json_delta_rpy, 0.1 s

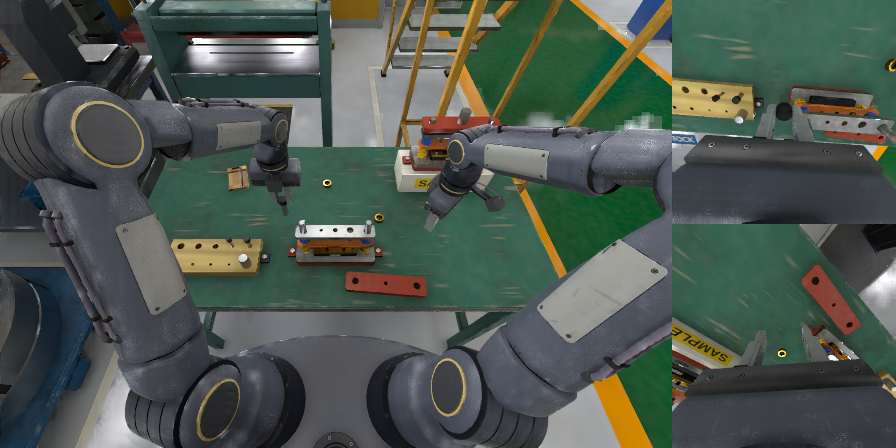R 437 -246 202, 0 0 -100, -71 71 0, 51. L 505 139 195, 0 1 -100, 0 -100 -1, 23. Base. Head 0 56. Camera 44 -1 766, 56 0 -83, 0 -100 0

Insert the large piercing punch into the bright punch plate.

{"left": {"position": {"x": -5.5, "y": -23.6, "z": 4.7}, "grip": 0.00}}
